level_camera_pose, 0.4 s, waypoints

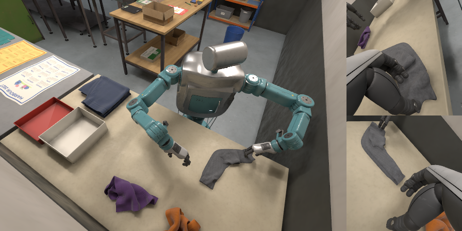R 77 753 321, 0 100 0, 92 0 -40, 60, tips 15 9 125, 21 84 126, 4 84 125. L 518 846 399, -2 100 0, 100 2 4, 49, tips 15 -14 125, 21 -79 125, 4 -77 125. Base. Camera 1684, 6 79 61, 100 -7 0
R519688330500600500592500460060t500500500i500500500m500500500 L630711350498600500600502504049t500500500i500500500m500500500 B500500500

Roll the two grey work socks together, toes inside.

Ri500499500m500499500 L630716350500600500600500504034t500493500i500506500m500503500
